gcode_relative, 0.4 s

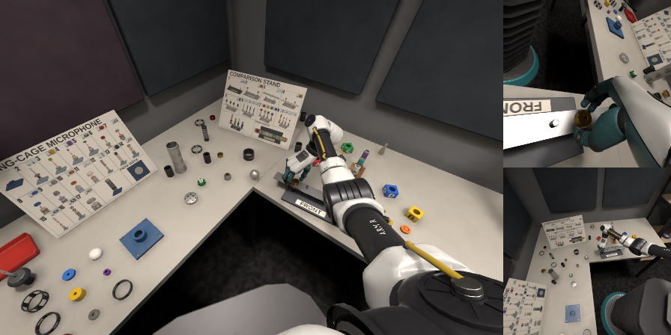R 502 -352 82, 0 0 -100, -8 100 0, 36, tips 15 21 125, 23 72 125, 6 73 126, -10 40 66, -21 40 59. Base. Head -18 48. Camera 69 -29 736, 63 -20 -75, -31 -95 0

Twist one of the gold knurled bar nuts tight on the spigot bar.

G91 G1 X-0.4 Y-0.3 Z0.1 A0.0 B0.0 C0.0 S29.7
M100 (thumb) 0.0 5.9 0.0
M100 (index) 0.0 -4.0 1.0
M100 (middle) 0.0 -6.0 0.0
